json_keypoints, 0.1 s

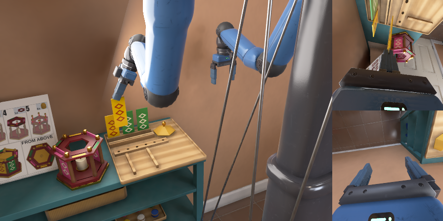R 554 -264 1018, 0 0 -100, 0 100 0, 94. L 551 249 1047, 6 49 -87, -100 6 -4, 2. Base. Camera -410 458 1450, 82 -36 -44, -42 -91 -5
{"right": {"points": [553.8, -263.6, 1138.4, 553.7, -320.6, 1018.3, 553.7, -206.6, 1018.4]}, "left": {"points": [543.2, 190.1, 1151.5, 540.0, 249.4, 1046.6, 561.5, 248.2, 1047.5]}, "base": [0.0, 0.0, 0.000]}

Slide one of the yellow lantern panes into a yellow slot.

{"right": {"points": [553.7, -263.8, 1138.3, 553.7, -320.8, 1018.3, 553.7, -206.8, 1018.3]}, "left": {"points": [539.8, 236.4, 1173.5, 536.1, 296.5, 1069.2, 556.1, 295.3, 1069.8]}, "base": [0.1, 0.0, 0.000]}
